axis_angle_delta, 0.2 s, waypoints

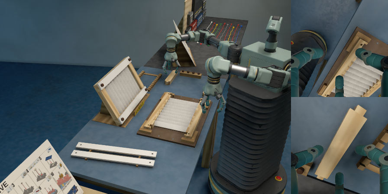R 223 -625 891, -1 1 -100, 45 -89 -1, 68, tips 0 -42 147, 36 21 147, -36 21 147. L 585 42 1031, 0 0 -100, 100 -4 0, 68, tips 0 42 147, 37 -21 146, -36 -21 146. Base. Camera 1714 896 1886, -55 -67 -50, -77 64 0

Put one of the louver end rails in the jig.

right position: -0.3 -0.5 -0.1; rotation: -0.36 -0.30 0.89 1.8; gripper: 6.8; thumb: 0.0 0.0 0.0; index: 0.0 0.0 0.0; middle: 0.0 0.0 0.0
left position: 0.0 0.0 0.0; thumb: 0.0 -0.1 0.0; index: 0.0 0.0 0.0; middle: 0.0 0.0 0.0
base: 0.0 0.0 0.0
